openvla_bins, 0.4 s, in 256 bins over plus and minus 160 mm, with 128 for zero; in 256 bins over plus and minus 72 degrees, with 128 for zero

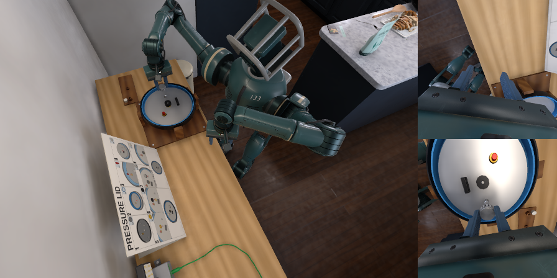R -221 -250 946, -3 47 88, -90 37 -22, 31. L 45 14 796, -3 47 88, -99 -12 3, 60. Base. Camera 901, 3 -47 -88

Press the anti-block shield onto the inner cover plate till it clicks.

129 132 136 128 128 128 1 128 128 128 128 128 128 140 128 128 128
